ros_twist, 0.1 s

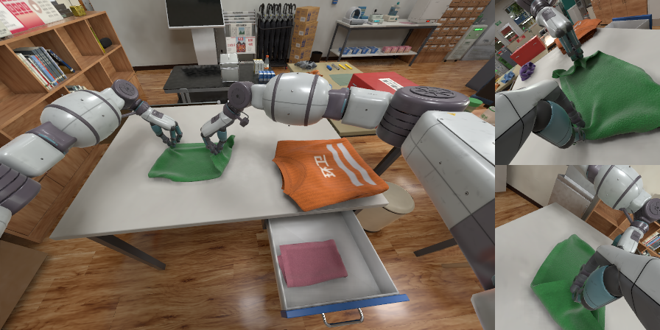R 739 69 872, 0 0 -100, 5 100 0, 0, tips 21 55 152, 30 66 154, 6 58 153. L 850 288 834, 0 1 -100, 7 100 1, 0, tips 21 -45 154, 30 -66 156, 5 -65 154. Base. Head -6 49. Camera 225 -8 1350, 66 -6 -75, -10 -100 0

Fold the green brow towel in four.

right_twist: {linear: {x: -0.005, y: 0.000, z: 0.010}, angular: {x: 0.00, y: 0.00, z: 0.00}}
right_gripper: {position: 0.000}
right_thumb: {thumb_x: 0.000, thumb_y: 0.000, thumb_z: 0.000}
right_index: {index_x: 0.000, index_y: 0.000, index_z: 0.000}
right_middle: {middle_x: 0.000, middle_y: 0.000, middle_z: 0.000}
left_twist: {linear: {x: 0.000, y: 0.000, z: 0.000}, angular: {x: 0.00, y: 0.00, z: 0.00}}
left_gripper: {position: 0.000}
left_thumb: {thumb_x: 0.000, thumb_y: 0.000, thumb_z: 0.000}
left_index: {index_x: 0.000, index_y: 0.000, index_z: 0.000}
left_middle: {middle_x: 0.000, middle_y: 0.000, middle_z: 0.000}
cmd_vel: {linear: {x: 0.000, y: 0.000}, angular: {z: 0.00}}
head: {pan: 0.00, tilt: 0.00}
